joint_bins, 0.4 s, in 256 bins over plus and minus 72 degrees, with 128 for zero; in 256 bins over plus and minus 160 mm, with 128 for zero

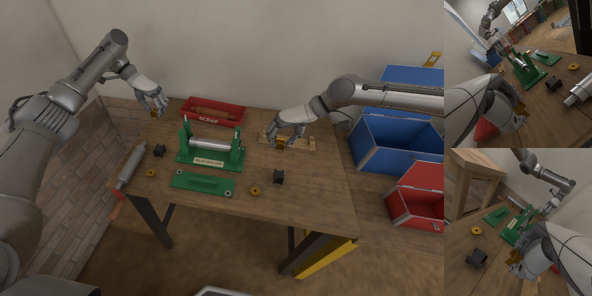R joints 79 59 -81 106 117 -44 -42, 606 -103 104, 0 8 -100, -2 100 8, 24, tips 15 31 134, 25 71 135, 7 71 135, -11 69 132. L joints 59 49 -31 54 103 -100 -83, 704 373 99, -1 -7 -100, 15 99 -7, 24, tips 15 -31 134, 25 -71 135, 7 -71 135, -11 -71 131. Torso joints 675. Base. Head 9 47. Camera 135 14 572, 66 11 -74, 16 -99 0

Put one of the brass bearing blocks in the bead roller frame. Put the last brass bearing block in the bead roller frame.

143 124 130 131 130 125 145 24 128 128 128 128 128 128 128 128 128 128 128 128 124 138 134 163 137 131 159 23 128 128 128 128 128 128 128 128 128 128 128 128 128 128 128 128 128 128
